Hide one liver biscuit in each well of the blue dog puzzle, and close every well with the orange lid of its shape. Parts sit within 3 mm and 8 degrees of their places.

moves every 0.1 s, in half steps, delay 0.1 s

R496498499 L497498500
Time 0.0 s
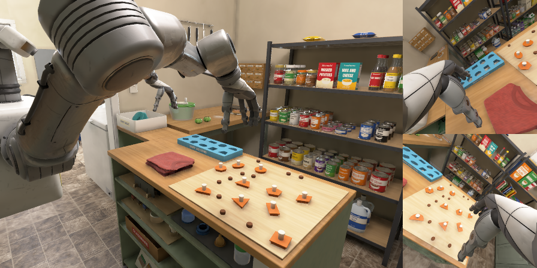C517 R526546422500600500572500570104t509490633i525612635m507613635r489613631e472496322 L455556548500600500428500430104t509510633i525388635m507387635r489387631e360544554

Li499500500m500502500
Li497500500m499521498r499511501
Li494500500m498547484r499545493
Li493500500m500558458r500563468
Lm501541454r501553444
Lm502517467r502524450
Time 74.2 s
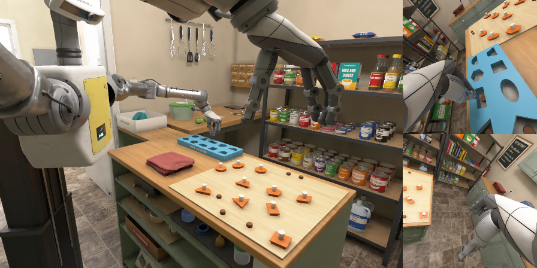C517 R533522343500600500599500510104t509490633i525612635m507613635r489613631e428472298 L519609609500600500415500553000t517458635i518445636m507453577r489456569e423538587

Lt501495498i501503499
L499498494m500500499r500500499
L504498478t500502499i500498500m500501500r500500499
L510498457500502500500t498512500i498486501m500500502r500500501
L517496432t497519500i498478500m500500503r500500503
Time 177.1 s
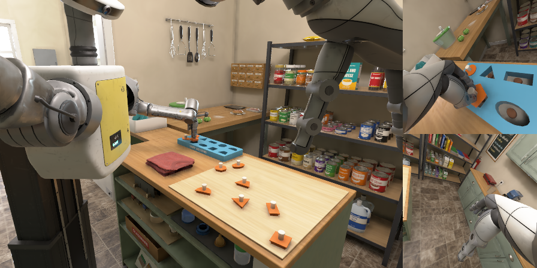C517 R541522311500600500600500499104t509490633i525612635m507613635r489613631e432471278 L489611610499600503505503400007t516463634i525437635m507442635r489453560e403556564

L495508496504494495500t498490497
L494512498504492495500t498490497
L494514498t498490497
L496514499t498490497
L498516499t498490497
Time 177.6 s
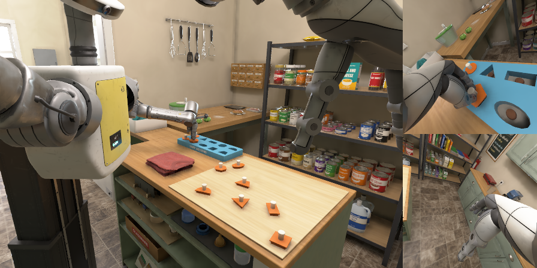C517 R541522311500600500600500499104t509490633i525612635m507613635r489613631e432471278 L488614610502600505509505401007t516463634i525437635m507442635r489453560e402559563

L500512497t498490497e502498501
Lt498490497e502496501
Lt498490497
Lt498490497
Lt498490497
Lt499495499i499504499m500501500
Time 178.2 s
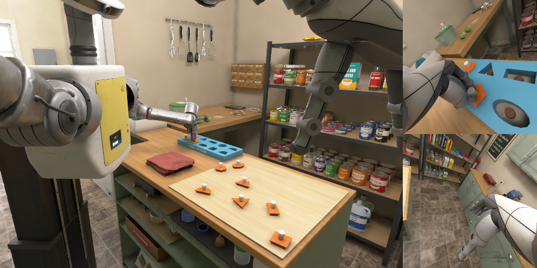C517 R541522311500600500600500499104t509490633i525612635m507613635r489613631e433471277 L488616609502600505509505401007t516463634i525437635m507442635r489453560e402559562

L497498500t500501500i500501500m500501500
L497496500i500499500m500499500
hold
L498494499t500500499i500499500m500498500
Lt500501500i500499500m500498500
L498490499t499505500i500495500m500494500
L498484499t499508500i500491499m500486499r500502505
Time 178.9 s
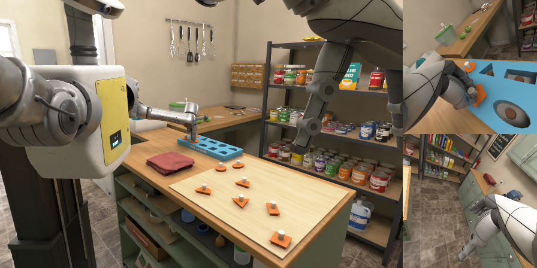C517 R541522311500600500600500499104t509490633i525612635m507613635r489613631e432471277 L488616610501600505509505401011t516465634i526435636m507440635r489453560e402559562

L498474499t498510500i500490500m500485500r500503507
L498464499t499509500i500491500m500488500r500503507
L508466493500502500500t499505500m500494501r500501506
L525480481t500501500
L547492465500504500500r500500503e537498511
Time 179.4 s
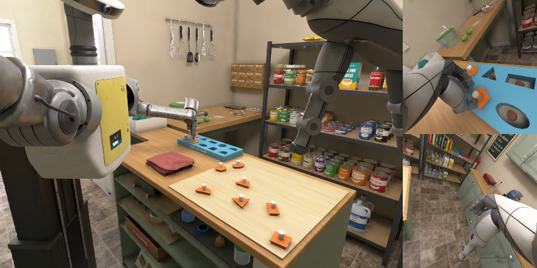C517 R541522311500600500600500499104t509490633i525612635m507613635r489613631e432471277 L489609609502600505509505401038t514477634i526423635m507423635r489457568e402557563

L567494453500506500500
L581492444500508500500
L587492436498508499500
L588494429498510499500
L586494425499512502500e580514501
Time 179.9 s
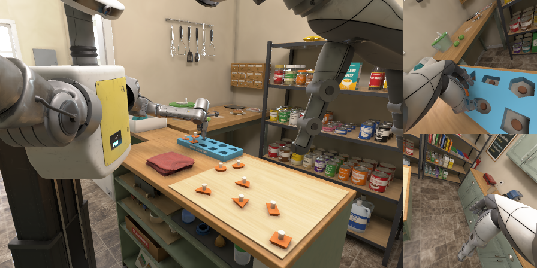C517 R541522311500600500600500499104t509490633i525612635m507613635r489613631e433471278 L506608597502600505504505400038t514476634i526422635m507423635r489457571e417559565

L584496423499514502500
L581496421498518499500
L579498417498520499500
L576496414498522499500
L574498410498526499500
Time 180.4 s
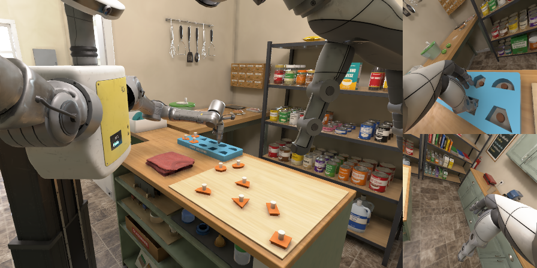C517 R541522311500600500600500499104t509490633i525612635m507613635r489613631e432472277 L528608576502600505490505401038t514476634i526422635m507423635r489457571e437564563

L569498410497528500500e565516482
L565498406497530500500e559512482
L561498403496532499500
L557498403498534499500
L552498399498536499500
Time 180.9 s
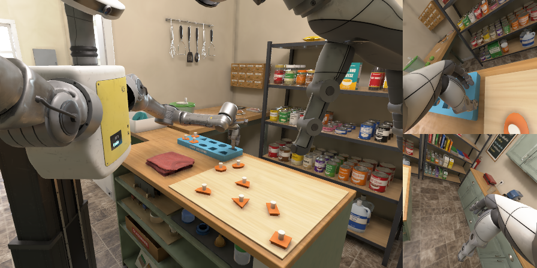C517 R541522310500600500600500499104t509490633i525612635m507613635r489613631e432472277 L547608552502600503465503406038t514476634i526422635m507423635r489457571e454569558

L549498397497536500500
L546498394497536500500e553510473
L540498392497538500500
L534498393497538500500
L530500389497536500500
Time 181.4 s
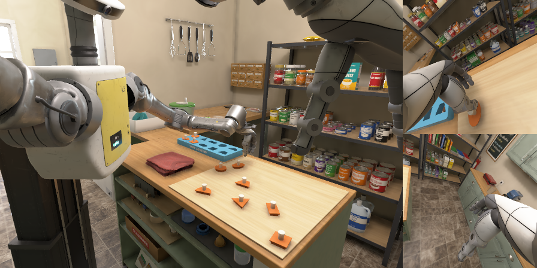C517 R541522310500600500600500499104t509490633i525612635m507613635r489613631e432472277 L559607524501600502437502423038t514476634i526422635m507423635r489457571e467572551

L527498389497534500500
L522498389497532500500e549510462
L518498388497532500500e549508459
L511498387500530500500e548512454
L506498386500528500500e549514449
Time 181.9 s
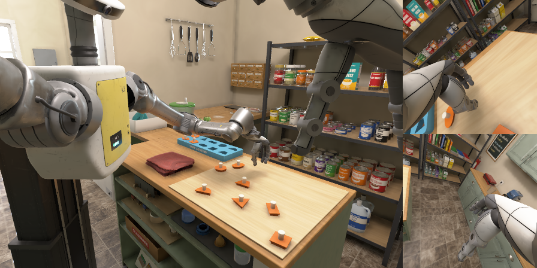C517 R541522310500600500600500499104t509490633i525612635m507613635r489613631e432472277 L566608495501600500416501445038t514476634i526422635m507423635r489457571e480576540

L504498387497524500500e547514445
L501498387497520500500e546514440
L497498389497518500500e546514437
L494500392499518502500e543512437
L491500403500514500500e536510440
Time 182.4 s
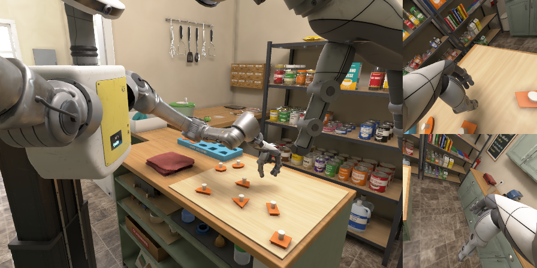C517 R541522310500600500600500499104t509490633i525612635m507613635r489613631e432472277 L567607465500600500407500464038t514476634i526422635m507423635r489457571e492580526

L490498411500512500500
L488498423498510499500
L488500433497508500500
L490502444499506502500
L490504454500506500500
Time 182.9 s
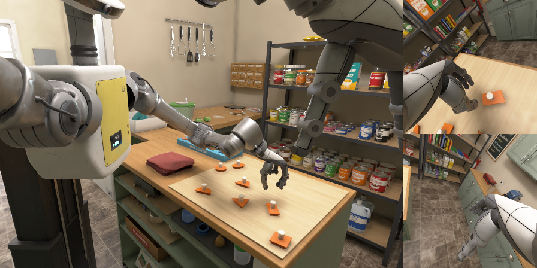C517 R541522310500600500600500499104t509490633i525612635m507613635r489613631e432472277 L565608442500600500403500474038t514476634i526422635m507423635r489457571e499582511

L493508470
L495512486
L497512498
L496506502
hold
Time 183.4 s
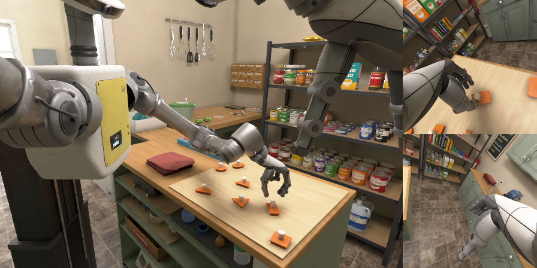C517 R541522310500600500600500499104t509490633i525612635m507613635r489613631e432472277 L563610435500600501403500477038t514476634i526422635m507423635r489457571e500584506

hold
hold
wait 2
L499498504
L498498506
Le504494505
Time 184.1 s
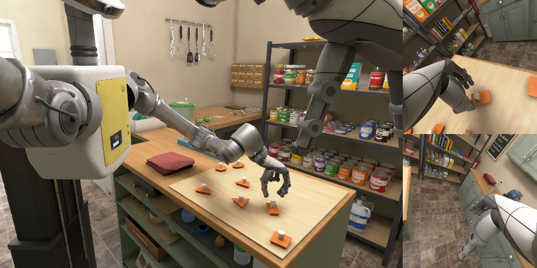C517 R541522310500600500600500499104t509490633i525612635m507613635r489613631e432472277 L563611435500600500403500477038t514476634i526422635m507423635r489457571e500584506

hold
hold
L499522504t500499500i500502500m500502500
L501544506t501496500i500505500m500505500
L500550507i500505500m500505500
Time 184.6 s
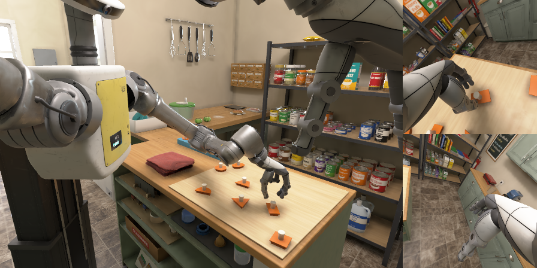C517 R541522310500600500600500499104t509490633i525612635m507613635r489613631e432472277 L563614436500600500403500477037t514476634i526423635m507424635r489457571e500584507

L499538504498500499500t501496500i500505500m500505500
L496522502t501497500i500505500m500505500
L497510500t500497500i500505500m500505500
Lt501497500i500505500m500506500
Lt501497500i500505500m500506500
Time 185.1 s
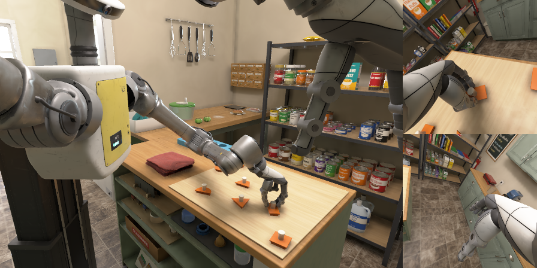C517 R541522310500600500600500499104t509490633i525612635m507613635r489613631e432472277 L564621436500600500403500477023t515470634i526432636m507432636r489457571e497588507

Lt501496501i500505500m500506500
Li500506500m500506500
Lt501496500i500506500m500506500
Lt501494500i500506500m500506500
Lt501496499i500502499m500501499
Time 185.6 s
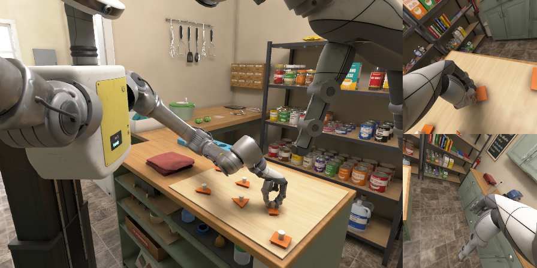C517 R541522310500600500600500499104t509490633i525612635m507613635r489613631e432472277 L564621436500600500403500477011t516467635i526439636m507441636r489457571e497588507

Lt501491498i499503498m500502498r500500499
L499496502t501487496i498505498m499504497r500500497
L499478502t501487496i498506498m499506497
L496456505t501488496i498508497m499507497r500500497e516482505
L496434522t501489497r500500497e517472518
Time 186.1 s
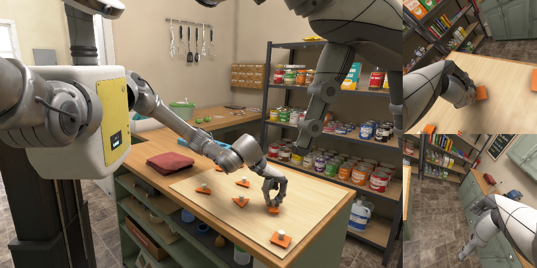C517 R541522310500600500600500499104t509490633i525612635m507613635r489613631e432472277 L564618436500600500403500477008t516463634i526438636m506441635r489457569e497587507

L493426545500498500500t501489497r500500497e508470532
L490438575t501488497m500505498r500500497e490474555
L485458599499496502500t501488497r500499497e473478575
L482478615500494500500t501488497r500499497e455482584
L481492617500492500500t500488497r500499497e447484583
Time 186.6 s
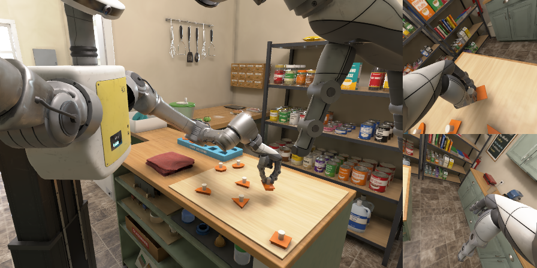C517 R541522310500600500600500499104t509490633i525612635m507613635r489613631e432472277 L562604453500600499403500474007t516464634i526439635m506442635r489456564e496581519

L480498615502492501500t500488496r500499498e441484581
L480498615502490501500t500488496r500499498e439480577
L478498617500488500500t500488496r500498499e434478573
L475500615500486500500t500488497e430476568
L474500616501484498500t500488497e430474562
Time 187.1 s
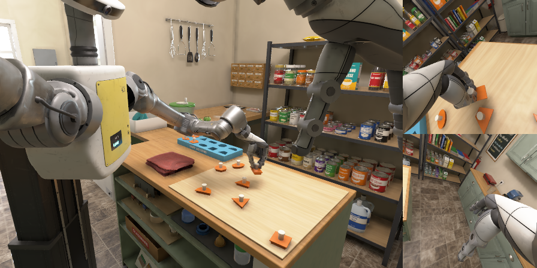C517 R541522310500600500600500499104t509490633i525612635m507613635r489613631e432472277 L557604483500600499406500466007t516464634i526439636m506442635r489454561e480576540

L472498615503482500500t500488497e433470557
L472500615503480500500t500488497e433470552
L471498614501478498500t500488497e433466547
L469500612501478498500t500488496
L469498612503478500500t500488496
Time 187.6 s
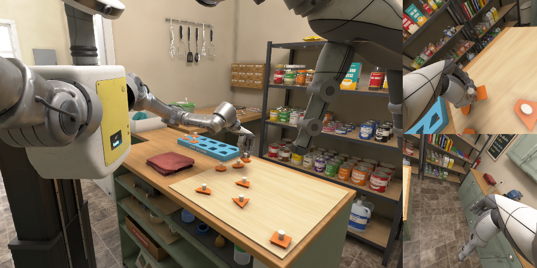C517 R541522310500600500600500499104t509490633i525612635m507613635r489613631e432472277 L551604513501600500413501450007t516464635i526439636m506442635r489453561e461568556

L469498612503476500500t499488496
L466498610501476498500t499488497
L463500610501476498500t499488497
L463498610503476500500t499488497e445460523
L463498610502478501500t499488496e449456521
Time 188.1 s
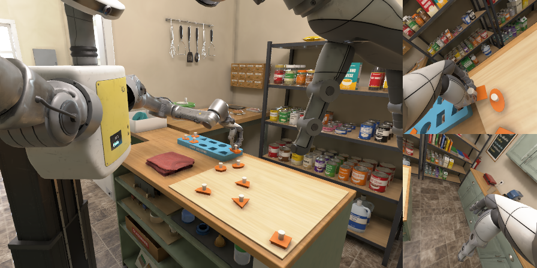C517 R541522310500600500600500499104t509490633i525612635m507613635r489613631e432472277 L543604542502600501425502433007t516464635i526439636m506442635r489453561e444559565

L462498609503478500500t499488496e449460517
L459498610503480500500t499488496i498509497m500502499
L459498610503482500500t499489496
L457498608501482498500t499489496
L457498606501484498500t498489497
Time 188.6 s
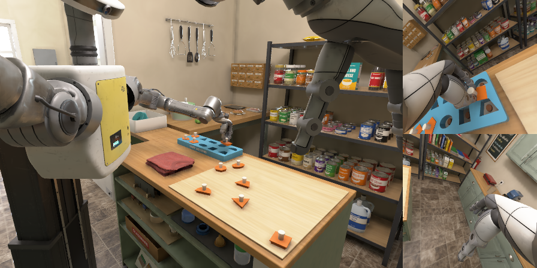C517 R541522311500600500600500499104t509490633i525612635m507613635r489613631e432472277 L533604571501600502439502421006t516464634i526439636m506444635r489453561e430549569

L458498601503486500500t498489497
L459498597503488500500t498489497e468478503
L460500588503490500500t498488496
L463502578502492501500t498488496
L470506565502494501500t498488496
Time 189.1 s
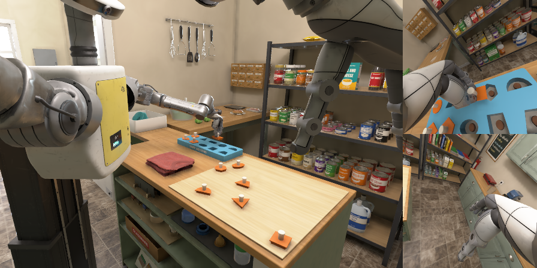C517 R541522311500600500600500499104t509490633i525612635m507613635r489613631e432472277 L524604597502600502448503415006t516464634i526439636m506444635r489453561e420543570

L473512555503496500500t498489497
L480520540503496500500t498489497
L485526526t498489497
L491524511t498488497m500501500
L496518502t498488497
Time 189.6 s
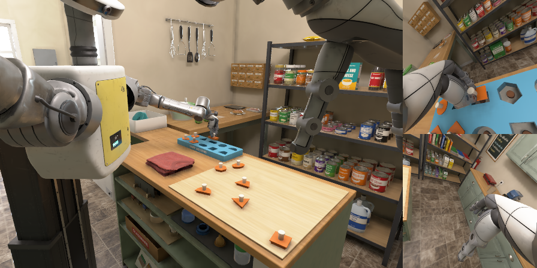C517 R541522311500600500600500499104t509490633i525612635m507613635r489613631e432472277 L519610609501600503450503413006t516464634i526439636m506444635r489453561e418545569

L498508499t498488497
Lt497489496
Lt497489496
Lt497489496
L497498498t497489497
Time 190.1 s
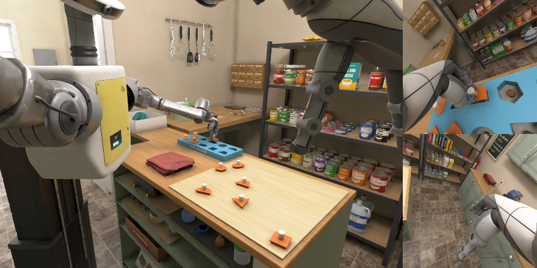C517 R541522311500600500600500499104t509490633i525612635m507613635r489613631e432472277 L519612609501600503450503413006t516464634i526439636m506444635r489453561e418547569

Lt497489497
Lt497489497
L496496495t497489496
Lt497489496
Lt497489496
L498498499t497489497
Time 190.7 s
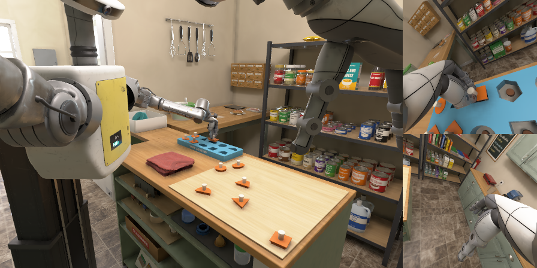C517 R541522311500600500600500499104t509490633i525612635m507613635r489613631e432472277 L518611608501600503450503413006t516464634i526439636m506444635r489453561e418547569

L498498499498500499500t496489497
L498502499501498498500t496489497i498510497
L496508499507498498500t496489497
L494514501510498497500t496489496e500514497
L496514499t496488496
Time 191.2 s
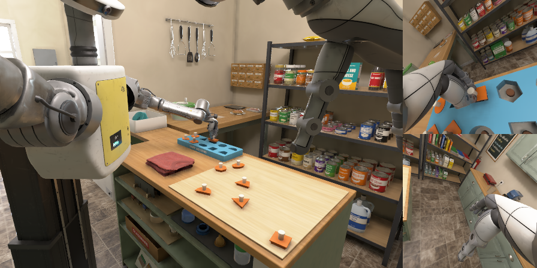C517 R541522311500600500600500499104t509490633i525612635m507613635r489613631e432472277 L518613609502600505451505413007t516464634i526439636m506444635r489453561e417548569

L498514499t496488496m500500499
L498516499t496488496
L498512499t496488497
L498504499t496489497
L497500498t496489496i498509496
